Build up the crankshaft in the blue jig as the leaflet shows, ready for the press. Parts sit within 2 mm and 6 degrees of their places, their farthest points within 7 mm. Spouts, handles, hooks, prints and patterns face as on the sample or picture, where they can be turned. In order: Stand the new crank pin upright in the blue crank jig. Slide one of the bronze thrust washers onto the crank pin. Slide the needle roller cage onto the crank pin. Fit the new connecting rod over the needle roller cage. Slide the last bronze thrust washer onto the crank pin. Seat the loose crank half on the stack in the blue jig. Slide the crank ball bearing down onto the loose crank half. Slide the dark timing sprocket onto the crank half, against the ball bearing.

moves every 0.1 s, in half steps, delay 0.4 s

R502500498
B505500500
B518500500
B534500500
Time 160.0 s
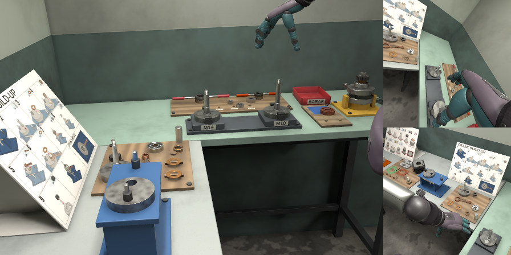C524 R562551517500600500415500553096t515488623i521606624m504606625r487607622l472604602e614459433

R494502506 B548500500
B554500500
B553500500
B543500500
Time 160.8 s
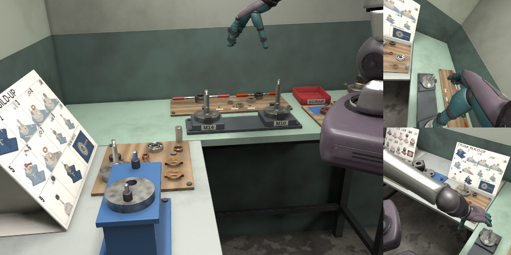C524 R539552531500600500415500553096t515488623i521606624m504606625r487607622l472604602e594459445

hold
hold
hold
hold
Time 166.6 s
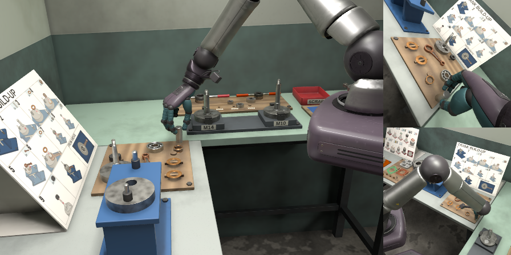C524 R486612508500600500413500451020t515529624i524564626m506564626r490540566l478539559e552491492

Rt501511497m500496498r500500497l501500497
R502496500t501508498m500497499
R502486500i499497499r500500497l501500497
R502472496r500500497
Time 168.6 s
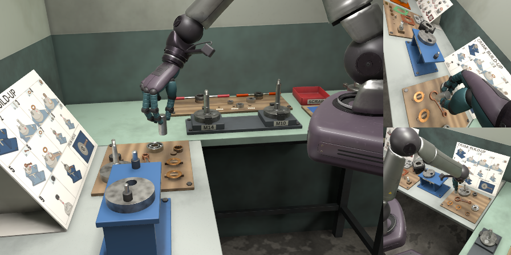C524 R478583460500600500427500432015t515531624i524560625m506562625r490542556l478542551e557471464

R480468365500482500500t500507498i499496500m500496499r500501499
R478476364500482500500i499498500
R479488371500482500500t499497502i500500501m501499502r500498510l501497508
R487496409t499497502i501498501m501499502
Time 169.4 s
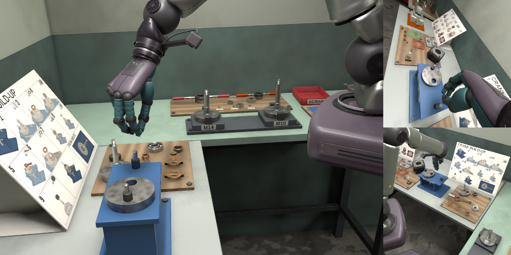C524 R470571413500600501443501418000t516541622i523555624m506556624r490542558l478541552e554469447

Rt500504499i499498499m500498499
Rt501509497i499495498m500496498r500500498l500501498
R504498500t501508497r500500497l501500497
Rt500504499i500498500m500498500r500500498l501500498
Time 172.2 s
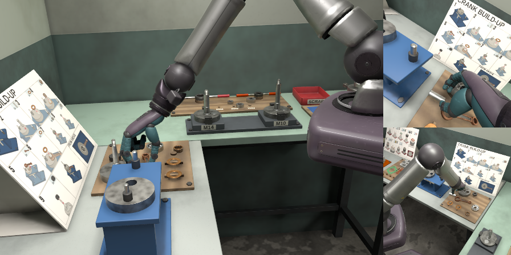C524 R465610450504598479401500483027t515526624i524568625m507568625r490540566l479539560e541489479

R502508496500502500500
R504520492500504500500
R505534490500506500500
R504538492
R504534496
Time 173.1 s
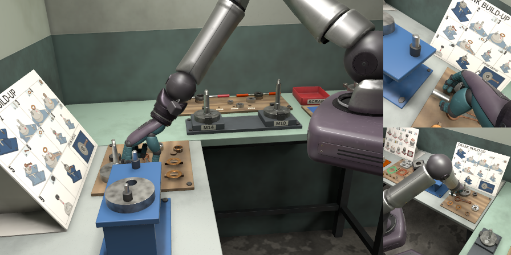C524 R465616448503598479401500486027t515526624i524568625m507568625r490540566l479539560e541497487

Rt500498500i500496500
Rt500501500i499500500m500498500
Rt501508498i499497499m500494498r500501498l500501498
R502500500t501516496i499495498m500492497r500500497l501500497
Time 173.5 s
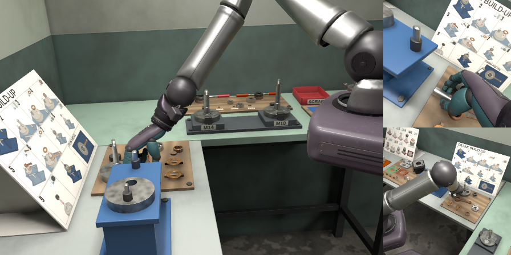C524 R465619448503598479401500486020t515529624i524564625m507564625r490540566l479539560e542502493

R502500500t501517495i499493498m500492497r500500497l501500497
Ri499492498m500492497r500500497l501501497
Rm499491497r500500497l501500497
R502502500r500500497l500500498
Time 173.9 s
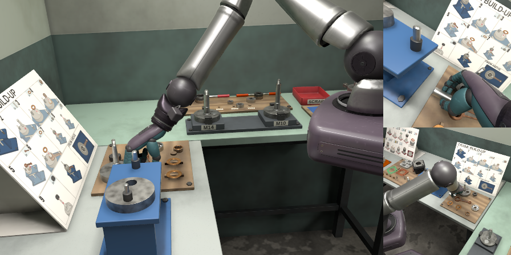C524 R465619448503598479401500486018t515530624i524562625m506562625r490540565l479539559e542503493

Rr500500497l500500498
hold
Rt501516495r500501497l500501498
hold
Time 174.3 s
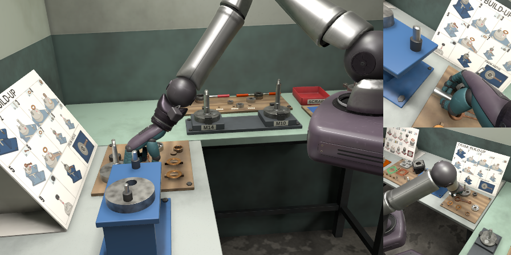C524 R465619448503598479401500486016t515531624i524562625m506562625r490540561l479540555e542503493

hold
R502492504r500501498l500501499
R502482506
R502466508
R502452506r499502499
R502446506502500502500
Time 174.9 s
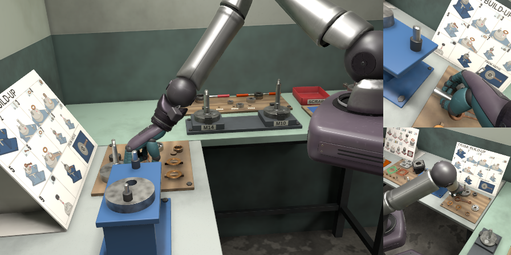C524 R465619448503598479401500486016t515531624i524562625m506562625r490541558l479540552e542503493

R502448502506496502500t500514496m500489496e501436422
R504448496516490503500i500497499m500496499e501436410
R503442490526482504500t500503499e504430394
R505444488528480506500t499493504i501501502m501501503r501497510l501498508e511442411
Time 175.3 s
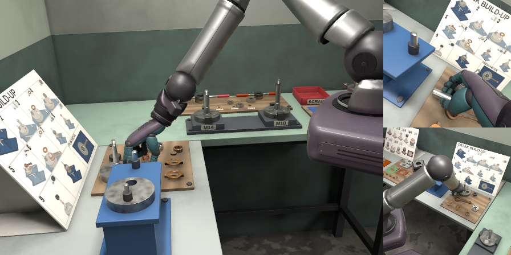C524 R465615449503598479401500486012t516533623i523558624m506562626r490542556l478541551e542496487

R502464492520486503500i501501502m501500503e509464444
R504484498t499495503i500499501m501499502e503486476
Rt500501501i500496500m500497500e498498494
Rt500504501i500495500
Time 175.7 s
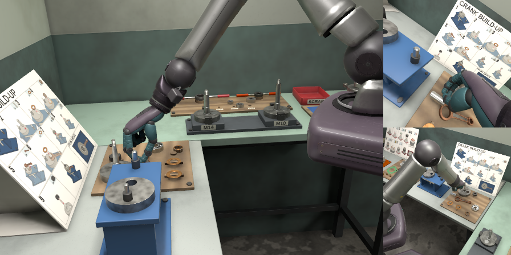C524 R465606449502599487402500481000t516545620i523555623m506553622r490543556l478541551e543485473

hold
Rt500501500i499500500
R502502498506506500500t500498499i500503500m500501500
R502508494516516503500t500492499i500509500m500508500
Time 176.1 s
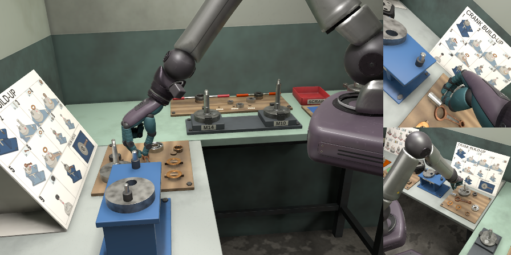C524 R465601449501600496403500475000t515539624i524554625m507552625r491540566l479539559e544480466

R503516490526524504500t500487500i500514500m500515500
R503522488532528504500t500487500i500513500m500515500
R503530490534530504500
R501534488532528504500
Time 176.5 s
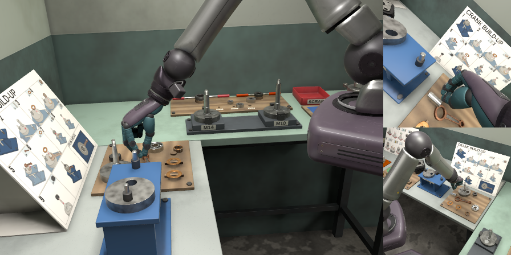C524 R465602449501600496403500476000t515540625i523553625m506552625r491540566l479539559e544480466

R502534492526522504500m500501500
R502528494516514503500
R502518498
R502508500
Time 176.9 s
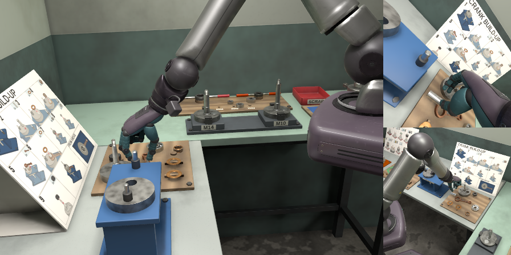C524 R465605448500599513400501491025t515527624i524567625m506567625r491540566l479539559e541482466

hold
hold
hold
hold
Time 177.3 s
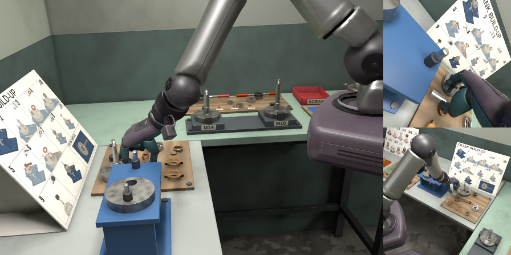C524 R465611447500597524400500502027t515526624i524568625m506568625r491540566l479539559e535487463

hold
R504496502
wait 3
R502508500502502500500
R502518500
R502530498
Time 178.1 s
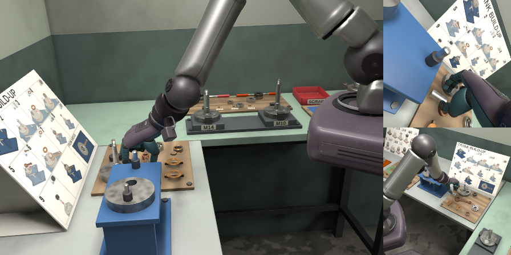C524 R465611447500597524400500502027t515526624i524568625m506568625r491540566l479539559e535487463

R500534500502500500500
R502532500
R502522500
R502512500
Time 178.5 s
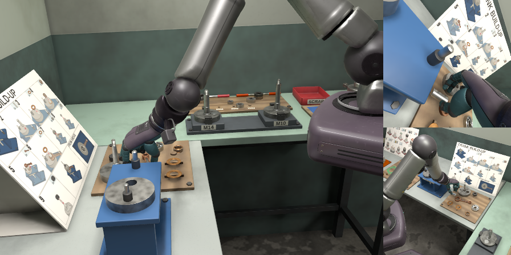C524 R465613447500597525400500503027t515526624i524568625m506568625r491540566l479539559e534488463

hold
hold
Rt500505500i500495500m500495500
R504500500
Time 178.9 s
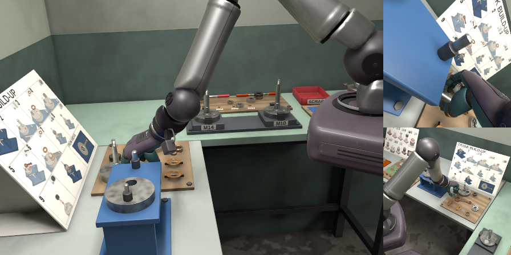C524 R465618447500597526400500502027t515526624i524568625m506568625r491540566l479539559e531492464

Ri500495500m500495500
Rt500504500i500495500m500495500
Rt500503499i500498499m500498499
Rt501511497i499496498m499496498r499500498l500500498
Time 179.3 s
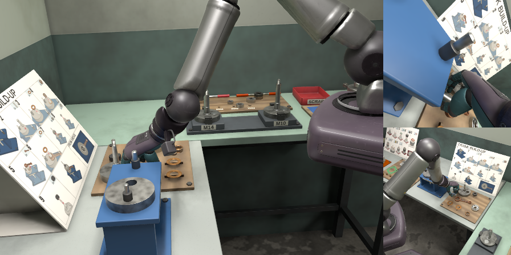C524 R464618447500597526400500502023t515528624i524565625m506566625r491540566l479539559e530493464

Rt502518494i499494497m499494496r500500497
Rt502518494i499492498m499492497l501500497
Rr500500497
Ri498491498r500500497l501501498
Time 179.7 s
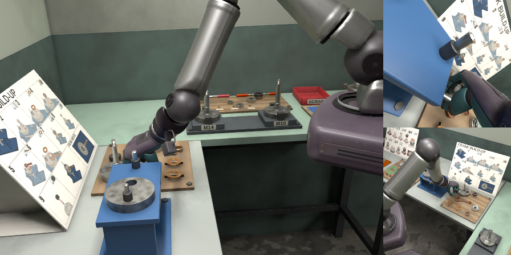C524 R465618447500597526400500502019t515529625i524562625m507563625r491540566l479539559e530493464

Ri498491497m500491496l500500498
Rr500500497l500500498
hold
Rm500492497r500501497l500501498
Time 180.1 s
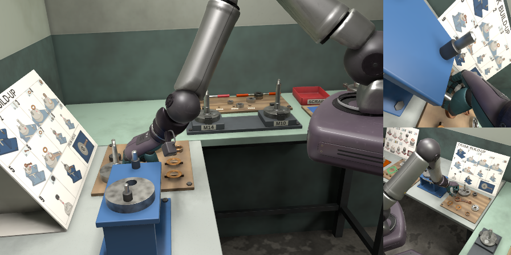C524 R465619447500597526400500502017t515531624i524563625m506563625r490540562l479539556e530493464

R502496500
R502484500
R502468500r499501499l500501498
R504444500506496500500e529460484
R504426498512490501500e538448474
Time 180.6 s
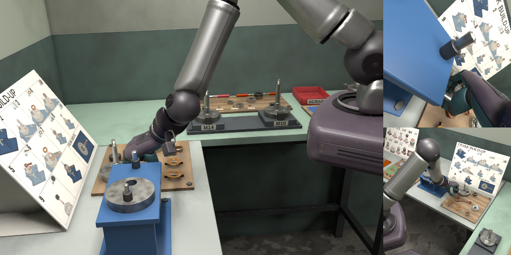C524 R465619447500597526400500502017t515531624i523562625m506563625r491540559l479540553e530493464

R504418492522482499500r500501499e540444464
R505420488530474500500e539448456
R507426482534470502500
R509430479536468504500
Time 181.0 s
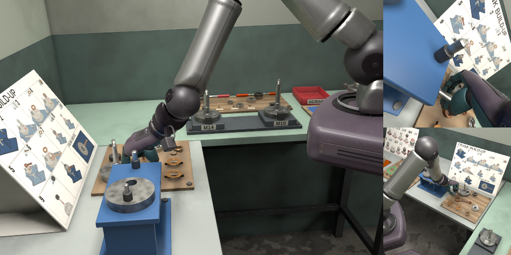C524 R465615447500596526400500502017t515531624i523562625m507563625r490541557l478541551e533490463

R512432473536466506500
R512434469536466508500
R512438463535468510500
R513442457535468512500
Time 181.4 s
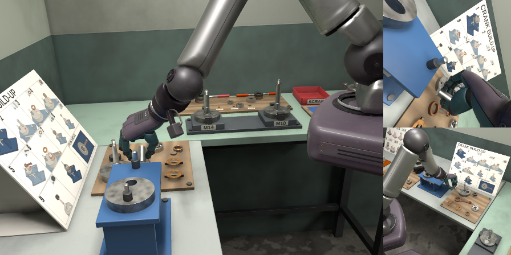C524 R465601446495591540401500489017t515531624i523562625m507563625r490542556l478542551e539480456

R515448451535468514500
R519452447533468516500
R519458441533468518500
R520464437531468518500
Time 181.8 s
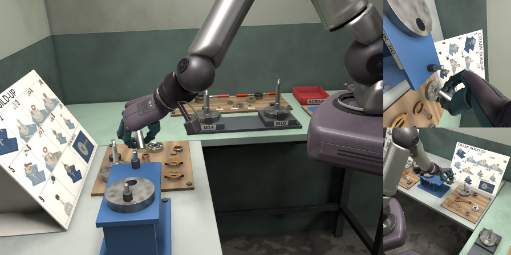C524 R466590441482580557405500469017t515531624i523562625m507563625r490542556l478542551e546474450

R520472435531466520500
R520478435531466520500
R522486433529468522500
R522490431529468524500
